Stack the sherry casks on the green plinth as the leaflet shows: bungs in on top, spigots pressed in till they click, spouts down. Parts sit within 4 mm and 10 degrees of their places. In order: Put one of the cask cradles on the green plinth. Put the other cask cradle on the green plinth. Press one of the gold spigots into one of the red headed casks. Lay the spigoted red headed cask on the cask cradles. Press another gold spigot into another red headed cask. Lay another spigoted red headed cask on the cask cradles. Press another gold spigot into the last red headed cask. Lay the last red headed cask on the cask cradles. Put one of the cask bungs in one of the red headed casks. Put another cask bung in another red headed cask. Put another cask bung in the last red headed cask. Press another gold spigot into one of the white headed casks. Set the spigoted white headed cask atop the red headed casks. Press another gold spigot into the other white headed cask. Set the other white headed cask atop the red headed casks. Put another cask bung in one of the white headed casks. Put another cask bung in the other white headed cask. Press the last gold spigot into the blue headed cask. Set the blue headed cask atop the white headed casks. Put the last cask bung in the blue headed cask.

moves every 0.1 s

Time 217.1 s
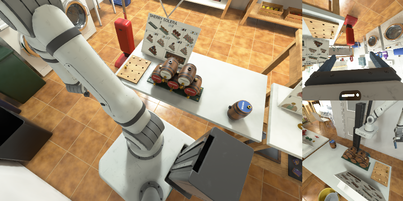C561 R416652386494552585400500494108e444532318 E445561

R507506508495502503460
R515513517490503505460
R522519526485504508460
R530524534480506510460
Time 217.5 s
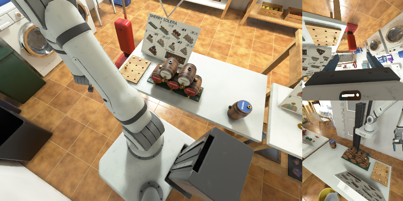C561 R423658394493565576400490499083e449532325 E445561

R535527537478508512460
R537527539477508512460
R538526539477508510467
R540524539478507508500
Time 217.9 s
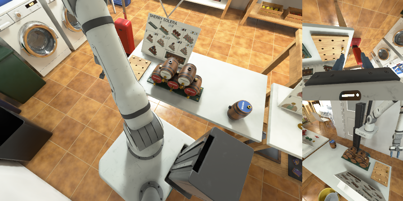C561 R438669410489584553404477516047e462535339 E445561

R540522539479506507500
R541521538480505506500
R542521537482505504500
R544521536483505501500
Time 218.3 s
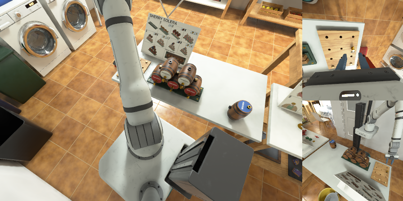C561 R455678425485594530407476529036e475544354 E445561

R545520536484504499500
R546519537485504497500
R547519537487504496500
R548518537489504495500
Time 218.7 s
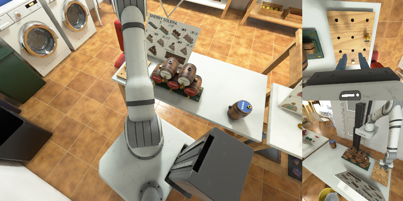C561 R474686440490599510409486538036e484558368 E445561

R547518537491504494500
R543515534493504493500
R536513529495504494500
R524508520497503495500
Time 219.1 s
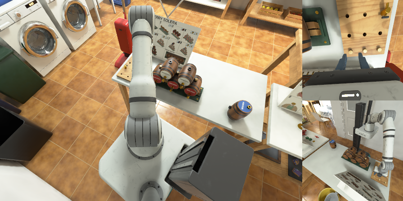C561 R490692453498600501410498544036e492576377 E445561

R515505512
R506501505
hold
R500500501
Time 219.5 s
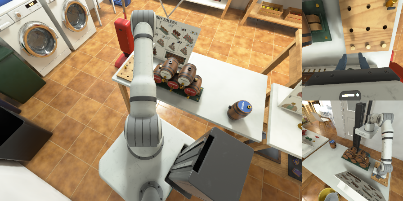C561 R493693455500600500411500545036e493580379 E445561

hold
hold
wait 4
R499499500
hold
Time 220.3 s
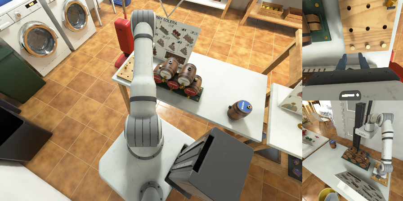C561 R492693455500600500411499545036e493580379 E445561

hold
hold
R499504499
R498509497
R497516496499500500500
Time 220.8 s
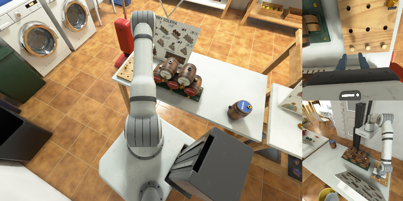C561 R492695455500600500411500545036e493581379 E445561

R497521495
R497524495
R498521496
R499514498
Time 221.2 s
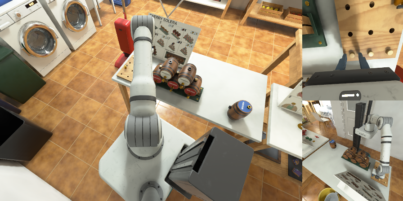C561 R491704453500600499411500545036e492586380 E445561

R499508499
hold
R500500500
R501499500500500500464
hold
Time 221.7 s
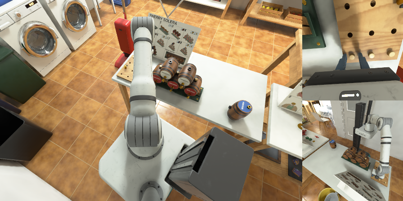C561 R491705453500600499411500545036e492587381 E445561

R500500500
hold
hold
hold
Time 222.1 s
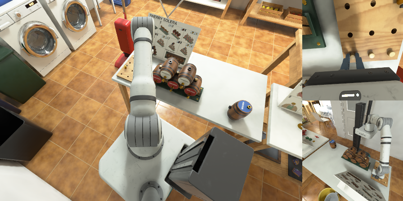C561 R491705453500600499411500545017e492587381 E445561

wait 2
R500498500
R500496500
R500492500
R501487499
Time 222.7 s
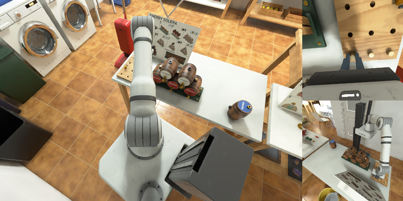C561 R491704453500600499411500545016e492586380 E445561

R504478496
R508471490
R515463482
R522460475
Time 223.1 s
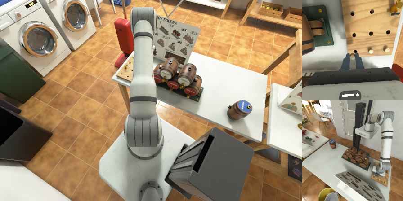C561 R494693449500600500410500545016e494575377 E445561

R528457469
R531457464
R532456463
R532455464
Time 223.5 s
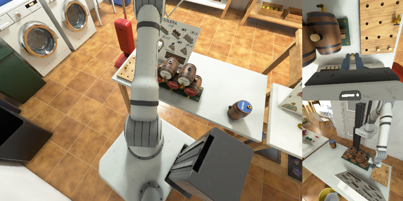C561 R506675436499600500411499545016e500555366 E445561

R532455465
R533457464
R534459463
R535462463
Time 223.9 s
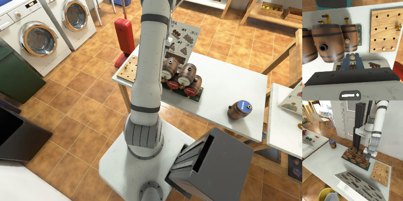C561 R519657421499600500411499545016e506538351 E445561

R532469465
R527477469499500499500
R519486478
R512492487
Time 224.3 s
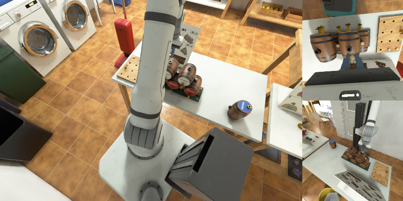C561 R530647409500600500411500545016e510530339 E445561

R505497495
R502499499
hold
hold
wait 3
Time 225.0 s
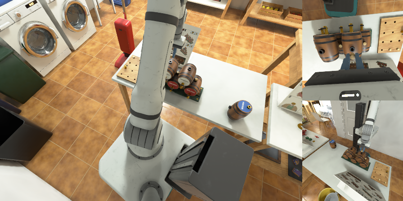C561 R532646408500600499411501545016e510529338 E445561

R500502499
R500505498501500500500
R499509498
R499512497501501501500
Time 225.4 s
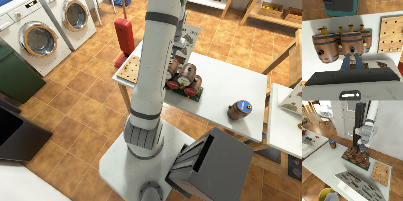C561 R531649407500600500411500545016e510529338 E445561

R499515497
R500515497
R499512499
R499508500
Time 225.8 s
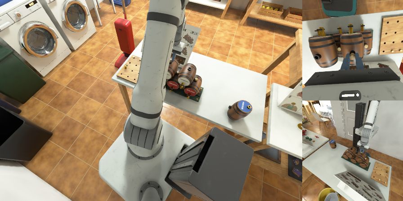C561 R531654406500600501411499545016e511531341 E445561

R499505500
R500505500
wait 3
R500506500
R500507500
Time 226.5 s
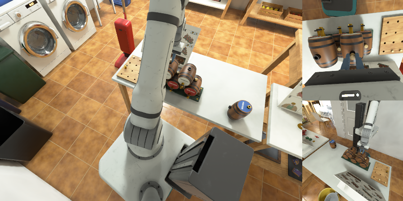C561 R531654406500600501411499545016e512531341 E445561

R500510500
R500512500
R500515500
R499517500
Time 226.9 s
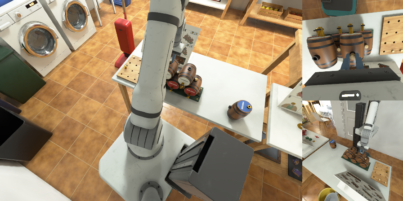C561 R531656407500600501411499545017e512532342 E445561

R499516500
R499514499
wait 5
R499512500
R499510500
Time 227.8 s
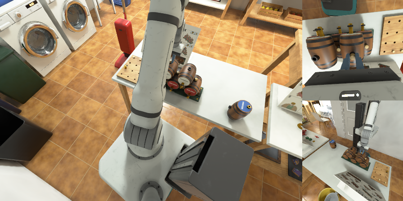C561 R531656407500600501411499545016e512532343 E445561

R499507500
R499504499
R499502499
R500501500
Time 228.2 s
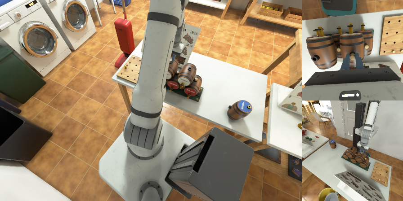C561 R531656406500600501411499545016e512532342 E445561

R500501500
R500501500500500500512
R499501500500500500500
hold
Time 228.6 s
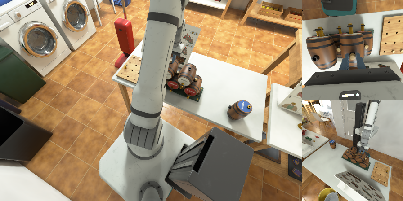C561 R531656406500600501411499545026e512532342 E445561

R500500500
hold
hold
hold
hold
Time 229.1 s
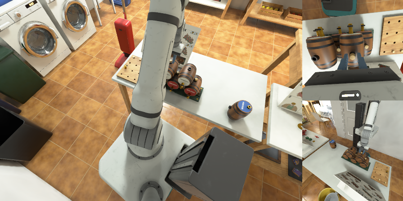C561 R531656406500600501411499545028e512532342 E445561

R500497500
R499493501500500500508
R496486505
R491482511
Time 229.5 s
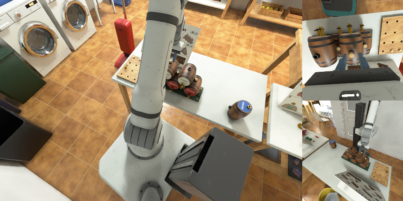C561 R530653407500600501411499545036e511531341 E445561

R482485521
R475493531
R470509539
R468524542
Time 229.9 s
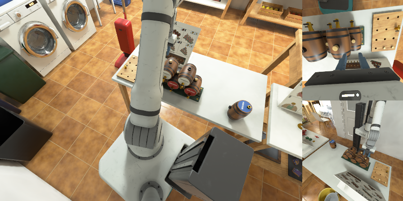C561 R520652420500600500411500545036e507534346 E445561

R468536541
R468540539
R468542538
R467542538
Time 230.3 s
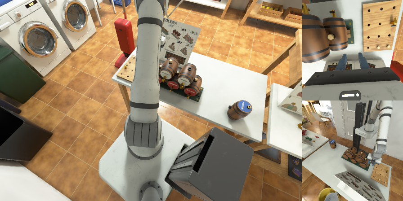C561 R507668436500600500411500545036e501549361 E445561

R466541538
R464539538
R461536538
R460533538
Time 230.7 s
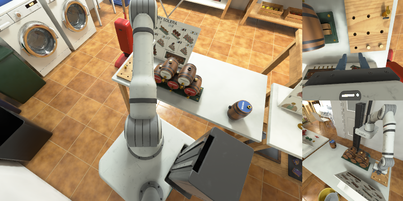C561 R494682449500600500411500545036e494568374 E445561

R462528534
R468522528
R477514519
R486508511
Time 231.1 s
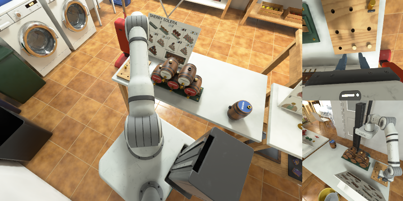C561 R480692461500600500411500545036e487586380 E445561

R493503505
hold
hold
hold
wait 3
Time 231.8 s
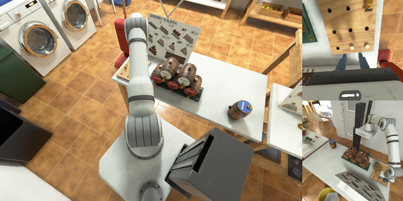C561 R479692462500600501411499545036e486588380 E445561

R500504499
R499509497
R498518495499499499500
R498523495
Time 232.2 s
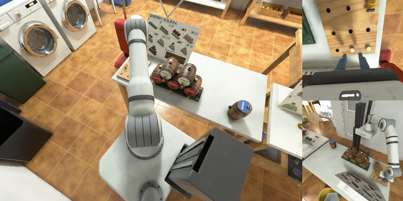C561 R478697461500600500410500545036e485589381 E445561

R498525495
R499522496
R500515497
R500508499
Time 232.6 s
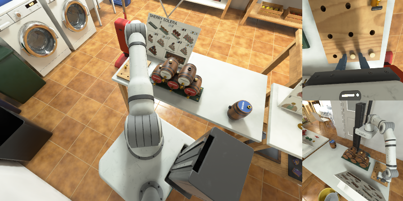C561 R478705459500600500410501545036e485595382 E445561

hold
hold
hold
R500500500500500500464
hold
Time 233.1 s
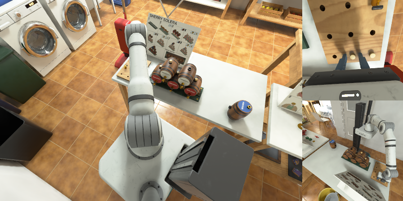C561 R478705459500600500410501545034e485595382 E445561

hold
hold
hold
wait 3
R500498500
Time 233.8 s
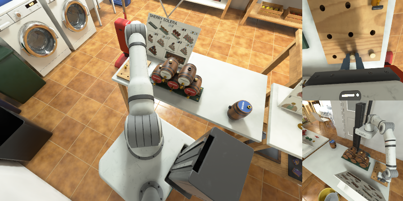C561 R478705459500600500410501545016e485595382 E445561

R500496500
R500491500
R501486499
R505478496
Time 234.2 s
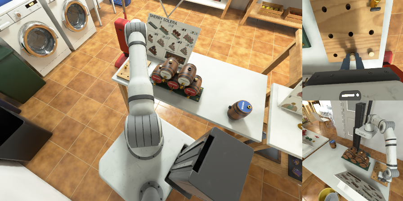C561 R478702459500600500410500545016e485593381 E445561

R511471491
R520464484
R529462477
R536461470
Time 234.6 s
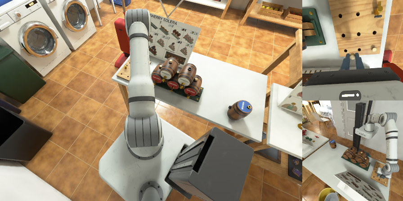C561 R485689454500600500410500544016e489576377 E445561

R540461466
R541461465
R542461466
R542462467
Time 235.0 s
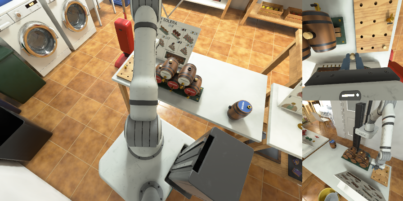C561 R502673440500600500410500545016e498556367 E445561

R543462467
R543464466
R544465465
R545467465
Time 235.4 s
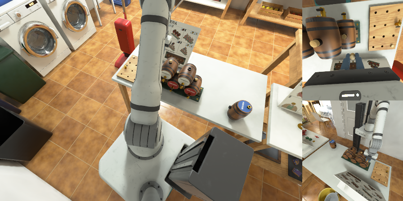C561 R519658426500600500410500545016e506541354 E445561

R547470465
R548474463
R548479462
R548485461
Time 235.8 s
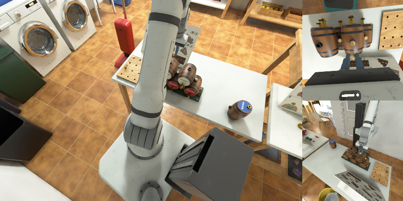C561 R538647412500600501410500545016e514532341 E445561

R548492461
R544498464
R536502470
R524503479
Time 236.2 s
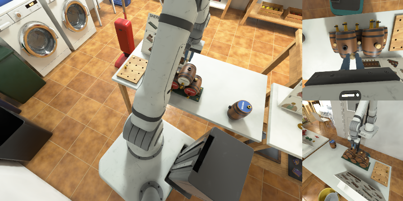C561 R554645398500600500410500545016e521528333 E445561

R514503488
R506502495
hold
hold
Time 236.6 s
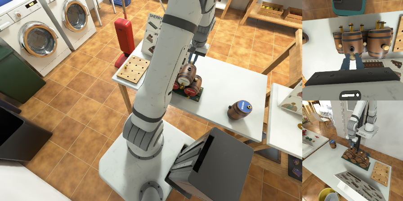C561 R560647394501600500410500545016e522528331 E445561

hold
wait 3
R500502499500500501500
R500505498
R500509497501500502500
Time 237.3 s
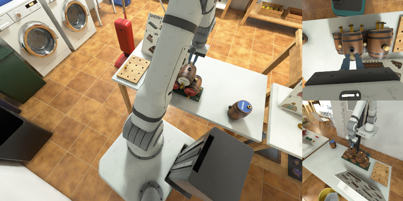C561 R560648393500600500410500545016e523529332 E445561

R500512496502500503500
R501514496502500503500
R500514497501500503500
R499512499
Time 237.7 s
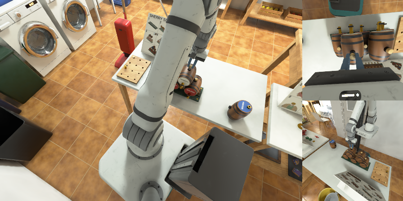C561 R560653392495600502411495544016e525530333 E445561

R499508500
R500505500
hold
R500504500
hold
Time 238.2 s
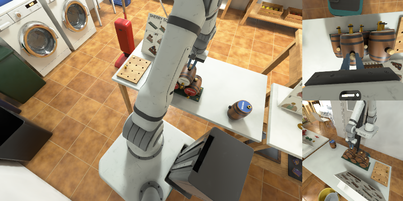C561 R560654392495600503411495544016e526531334 E445561

hold
R500505500
R500507500
R499509500
R499512500
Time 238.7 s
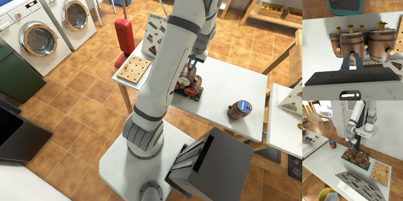C561 R560655392495600503411495544016e526531334 E445561

R499514500
R499516500
R499515500
R499514499
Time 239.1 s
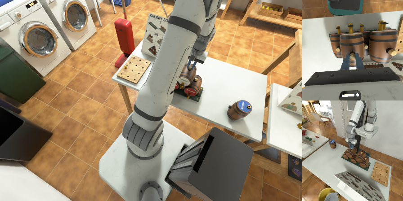C561 R560656393496600503411495544016e527532336 E445561

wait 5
R499512500
R499510499
R499507499
R499504499
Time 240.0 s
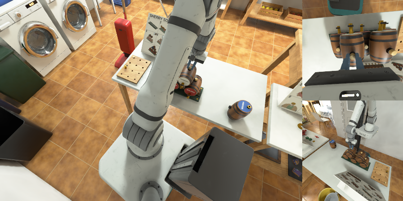C561 R560656392496600503411495544016e527532335 E445561

R499502499
R499501499
hold
R500501500500500500512
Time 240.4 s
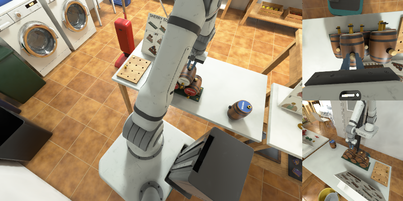C561 R560656392496600503411495544016e526532334 E445561

hold
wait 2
R500500500
hold
hold
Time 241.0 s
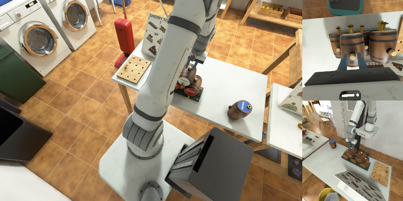C561 R560657392496600503411495544028e527532335 E445561

R500497500
R499492500500500500506
R493485500
R485479501
